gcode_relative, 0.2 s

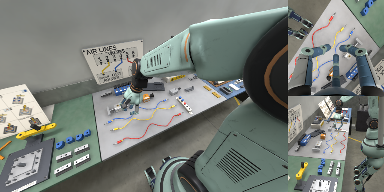R 349 124 1077, 4 32 -95, 98 16 10, 26, tips 0 -24 146, 17 10 146, -17 10 146. Base. Head -25 48. Camera 44 177 1521, 61 -28 -74, -42 -91 0

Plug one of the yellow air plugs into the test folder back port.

G91 G1 X1.6 Y3.6 Z-11.5 A2.1 B2.6 C-7.5 S10.2
M100 (thumb) 0.0 5.5 -0.2
